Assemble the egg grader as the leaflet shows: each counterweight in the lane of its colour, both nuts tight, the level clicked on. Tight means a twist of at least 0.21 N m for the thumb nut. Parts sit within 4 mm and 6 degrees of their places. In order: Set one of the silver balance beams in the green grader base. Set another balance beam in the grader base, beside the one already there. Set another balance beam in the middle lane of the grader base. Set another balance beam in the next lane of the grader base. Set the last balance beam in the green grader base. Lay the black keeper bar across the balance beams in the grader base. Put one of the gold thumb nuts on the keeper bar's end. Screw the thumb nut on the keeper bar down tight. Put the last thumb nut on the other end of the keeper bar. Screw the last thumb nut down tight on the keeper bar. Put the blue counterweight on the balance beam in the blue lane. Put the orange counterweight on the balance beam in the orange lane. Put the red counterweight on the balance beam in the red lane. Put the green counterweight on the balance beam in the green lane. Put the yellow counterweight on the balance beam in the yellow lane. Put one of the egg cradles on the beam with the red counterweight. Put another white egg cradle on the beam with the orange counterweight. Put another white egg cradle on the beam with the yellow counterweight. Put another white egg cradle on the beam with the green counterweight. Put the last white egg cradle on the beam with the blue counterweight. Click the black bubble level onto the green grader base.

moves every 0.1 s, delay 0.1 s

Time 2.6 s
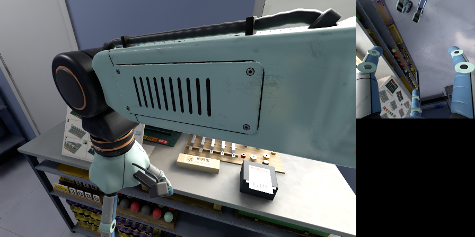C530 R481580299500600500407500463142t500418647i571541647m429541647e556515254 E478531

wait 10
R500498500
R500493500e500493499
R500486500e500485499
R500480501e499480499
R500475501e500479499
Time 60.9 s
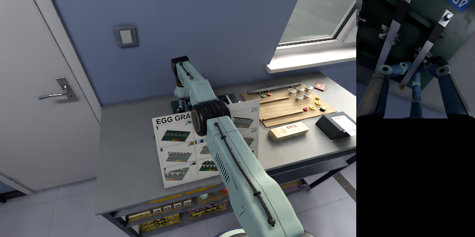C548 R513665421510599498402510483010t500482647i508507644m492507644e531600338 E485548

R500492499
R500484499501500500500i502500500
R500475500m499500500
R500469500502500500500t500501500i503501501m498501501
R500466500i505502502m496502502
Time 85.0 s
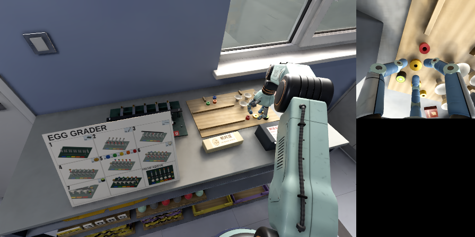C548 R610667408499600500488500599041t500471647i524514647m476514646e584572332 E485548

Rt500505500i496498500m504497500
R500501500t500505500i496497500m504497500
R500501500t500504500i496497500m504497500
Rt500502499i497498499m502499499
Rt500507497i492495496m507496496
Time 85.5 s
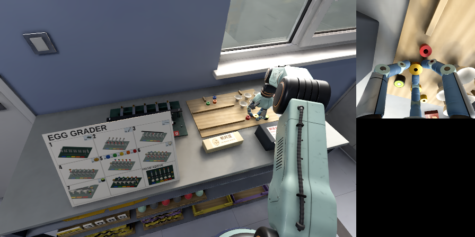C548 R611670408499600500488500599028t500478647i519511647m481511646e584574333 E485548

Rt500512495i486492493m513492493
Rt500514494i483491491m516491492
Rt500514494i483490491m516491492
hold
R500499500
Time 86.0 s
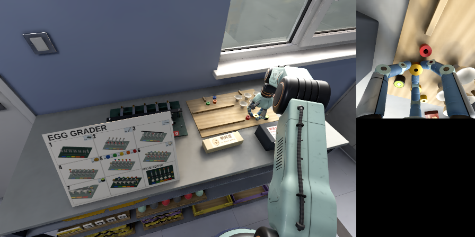C548 R611670408499600500488500599023t500481646i517510646m483509645e584574333 E485548

R500491500i483489490
R500482500
R500470500
R498462500500499500500
R486457499500491500500
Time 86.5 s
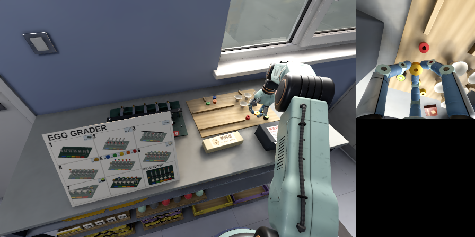C548 R610663408499600500488500599023t500481646i517510646m483509645e584570331 E485548

R471460498499481500500
R454473498500470500500m516493492
R443491497500463500500
R437499497499460500500
R436500497499459500500
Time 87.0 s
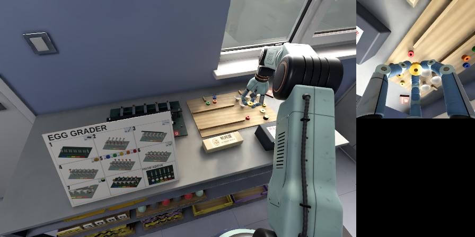C548 R592647407500600500449499586023t500481646i517510646m483509645e573555327 E485548

R436500497500458500500
R438500497500459501500
R437500496499459501500
R438499497500460500500
R438500497500460500500
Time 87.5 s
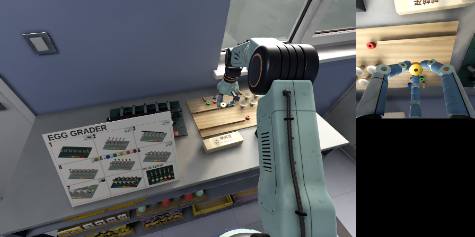C548 R558647405500600500403500525023t500481646i517510646m483509645e556549326 E485548

R438500496499460501500
R436500496499459501500
R437500497500459501500
R437500497500458501500
R437500497500459500500
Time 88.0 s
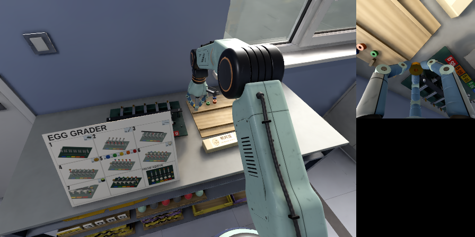C548 R523647402500600499413500451023t500481646i517510646m483509645e540550325 E485548

R436500497500459500500
R438500496500460501500
R439500497500460501500
R442500497500462501500
R449501497500467501500
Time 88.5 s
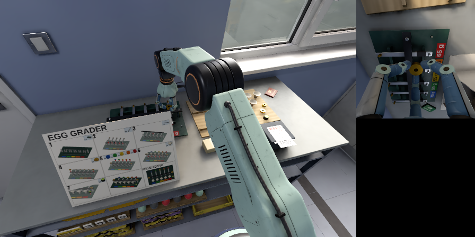C548 R489647400501600500472500404023t500481646i517510646m483509645e523559325 E485548

R457500498500472501500i484489490m516494492
R469500499500479501500
R479500499500487501500
R489500499500493500500
hold
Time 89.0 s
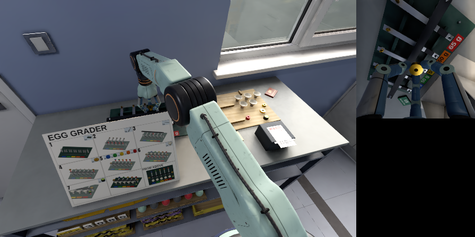C548 R469647399500600500518500402023t500481646i518510646m484510645e512571325 E485548

hold
hold
hold
Ri482490490m515492492
B500503500
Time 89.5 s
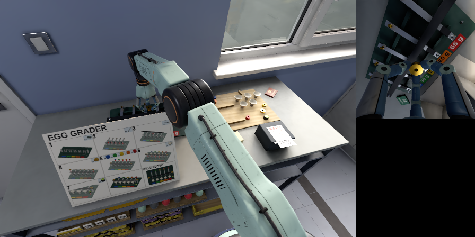C548 R468647399501600500520500402023t500481646i518509646m484511645e511572325 E485548

B501507500
R499500500 B502513500
B502519500
B502524500
B503528501
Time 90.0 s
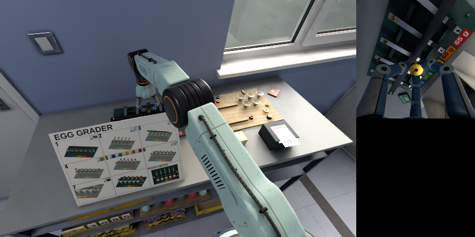C548 R468647399500600500520500402023t500481646i518510646m484510645e512572325 E485548

B504531501
B504533500
B504535500
B504536500
B504537501
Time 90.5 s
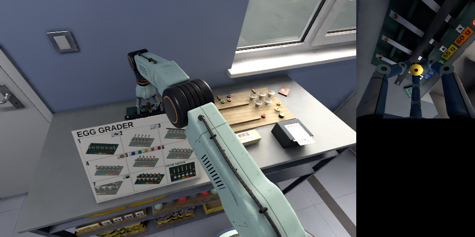C548 R468647399501600500520500402023t500481646i518510646m484510645e513572326 E485548

Ri482491490m514492492 B503535501
B503534500
B503531500
B503527500
B503523500
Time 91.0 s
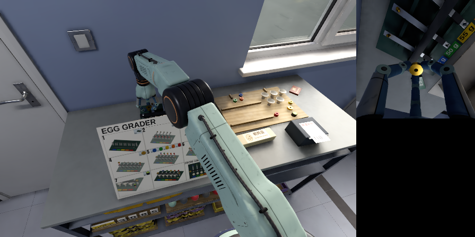C548 R468647399501600500520500402023t500481646i517511645m483509645e513572326 E485548

B502519500
B502514500
B501508500
Ri483489491m516494493
hold
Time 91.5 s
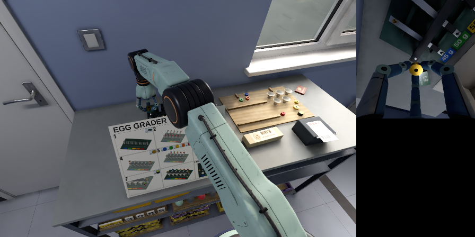C548 R468647399501600500520500402023t500481646i517511645m483509645e512572325 E485548

hold
hold
hold
R500506500
R502511500
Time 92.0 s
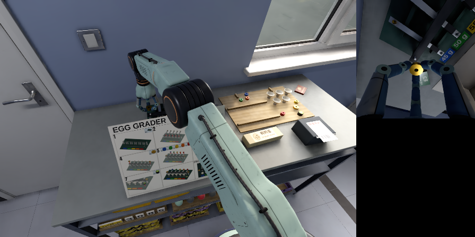C548 R468647399501600500520500402023t500481646i517511646m484510645e512572325 E485548

R502513501500501501500
R501511501
R501507500
R500502500
hold
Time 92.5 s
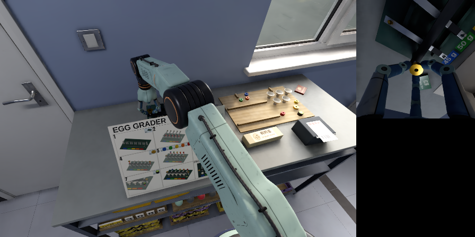C548 R468653399500600500520500402023t500481646i517511646m484510645e512573326 E485548

hold
Rt500511494i484490491m514493493
R500502501
R499504502t500511495m514494493
R499505503t500510495
R500505502i485490491
R500506501
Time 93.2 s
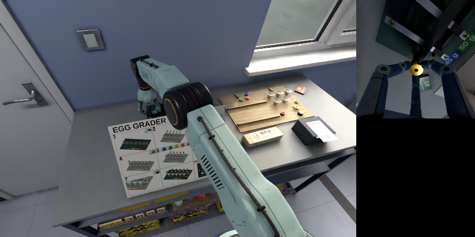C548 R468654400500600500520500402023t500481645i517511646m484510645e511576327 E485548

R500505500
hold
R500500500i485492492m513494494
hold
hold
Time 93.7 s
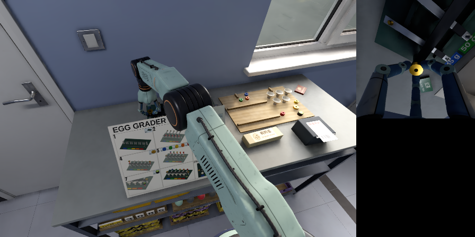C548 R468655400500600500520500402023t500481645i518510645m484510645e511577327 E485548

hold
hold
hold
R501500500500523500500t500512495i483490491m515493493
R501500500500546500500t500513494i481489490m516492492
R500500500500554500500i481489489
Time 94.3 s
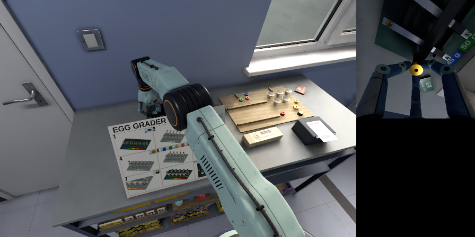C548 R468655400500600500507500400023t500481645i518510645m484510645e512576327 E485548

R500501500500554499500m517492491
R500501500500554499500
R500500500500554500500
R500500500500553500500
R501500501500554500500
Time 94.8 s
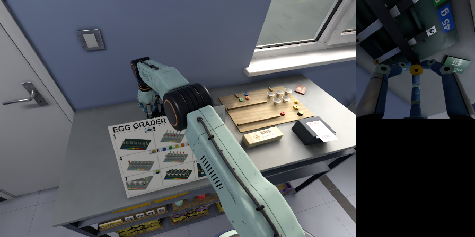C548 R468656400500600500418500442023t500481645i517510645m484510645e512576327 E485548

R500500501501554500500
R500500501501555500500
R500500501500555500500
R500500501500554500500
R500500501500554500500
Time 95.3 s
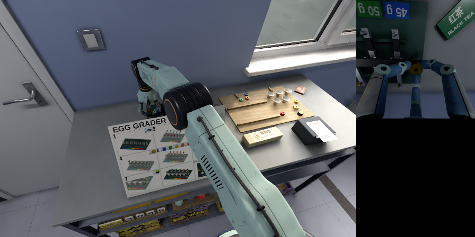C548 R469656400500600500408500539023t500481645i518510645m485510645e511576327 E485548

R500500501500553500500
R500500501500555500500
R500500501501555500500
R500500502501554500500
R500500502500554500500t501514493i480491489m515494492
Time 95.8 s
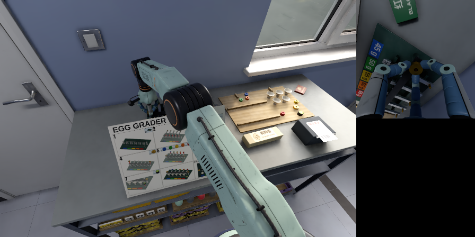C548 R469656400500600500486500599023t500480646i518509645m484509645e511576327 E485548

R500500502500554500500
R500500502501554500500
R500500502501554500500
R500500502501555500500t501515493i482490490m517495491
R501500502501554500500
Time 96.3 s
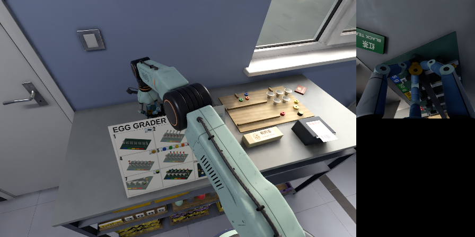C548 R468656400500600500576500564023t500480646i516510645m483508645e511576327 E485548

R501500502501554500500
R501500502500554500500
R501500502500554500500
R501500502500554500500t501514494i484488490m519495491
R501500501501551500500
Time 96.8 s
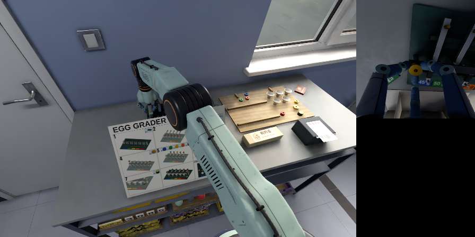C548 R468656400500600500595500469023t500481645i516511645m482509645e511577327 E485548

R501500501501531499500
R501500501500512499500
hold
hold
R500499500500500500500
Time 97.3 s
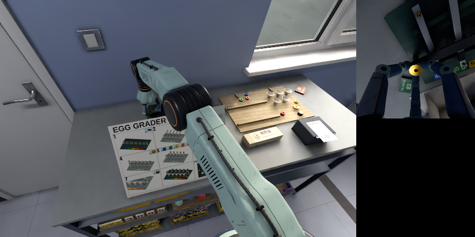C548 R468656400500600500569499427023t500481645i516510645m483510645e511577327 E485548

hold
hold
hold
R500500500
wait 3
R500500500500496500500t500512494i483488490
R501499501500476500500t500506498i492494496m509497497
R502499502500456500500t500499500i500500501m500501500
